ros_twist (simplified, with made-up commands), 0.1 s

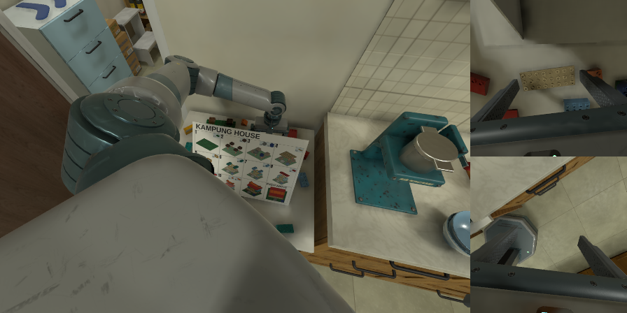R 443 -360 310, 0 0 -100, 0 -100 0, 128. L 545 372 44, -1 0 -100, -71 70 1, 128. Base. Head 51 59. Camera 99 52 800, 33 41 -85, 78 -63 0

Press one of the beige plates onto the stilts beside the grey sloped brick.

right_twist: {linear: {x: 0.000, y: 0.000, z: 0.000}, angular: {x: 0.00, y: 0.00, z: 0.00}}
right_gripper: {position: 0.128}
left_twist: {linear: {x: 0.007, y: 0.000, z: -0.009}, angular: {x: 0.00, y: 0.00, z: 0.00}}
left_gripper: {position: 0.128}
cmd_vel: {linear: {x: 0.000, y: 0.000}, angular: {z: 0.00}}
head: {pan: 0.00, tilt: 0.00}
